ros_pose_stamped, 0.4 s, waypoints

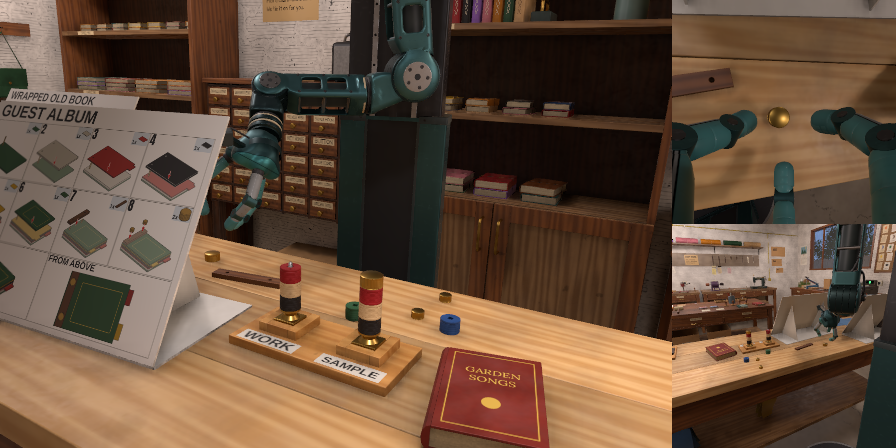R 290 -220 76, 34 -36 -87, -70 -71 2, 52, tips 0 -34 152, 30 17 152, -30 17 152. Base. Camera 1108 205 320, -93 -26 -27, -27 96 3
pose: {position: {x: 0.2896, y: -0.2196, z: 0.0759}, orientation: {x: 0.895, y: -0.364, z: 0.234, w: 0.105}}
gripper: {position: 0.0523}
thumb: {thumb_x: 0.0000, thumb_y: -0.0343, thumb_z: 0.1520}
index: {index_x: 0.0298, index_y: 0.0172, index_z: 0.1525}
middle: {middle_x: -0.0300, middle_y: 0.0173, middle_z: 0.1521}
base: {forward: 0.0000, left: 0.0000, turn_left: 0.000}

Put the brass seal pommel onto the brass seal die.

pose: {position: {x: 0.2989, y: -0.2298, z: 0.0605}, orientation: {x: 0.916, y: -0.373, z: 0.133, w: 0.060}}
gripper: {position: 0.0429}
thumb: {thumb_x: 0.0000, thumb_y: -0.0311, thumb_z: 0.1520}
index: {index_x: 0.0261, index_y: 0.0156, index_z: 0.1524}
middle: {middle_x: -0.0263, middle_y: 0.0147, middle_z: 0.1521}
base: {forward: 0.0002, left: 0.0000, turn_left: 0.000}
